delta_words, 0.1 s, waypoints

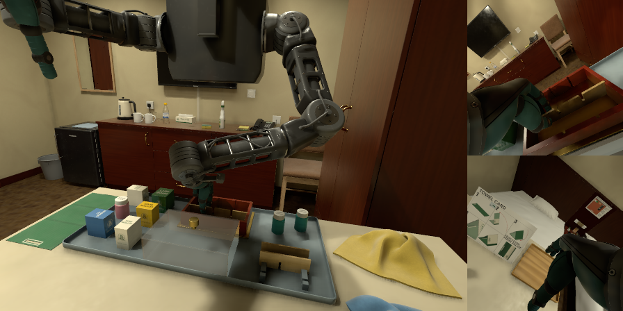R -278 -9 294, 0 100 0, -20 0 -98, 96, tips 15 -12 123, 21 106 124, 4 106 125, -13 107 122. L -73 358 615, 0 100 8, -13 8 -99, 8, tips 14 -35 124, 24 -57 125, 6 -59 125, -11 -44 55. Camera 1204, 1 30 96, 100 -4 0

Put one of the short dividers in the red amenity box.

L right 0 tipaway 0 open 3t500501500i500497500m500500500r500502504
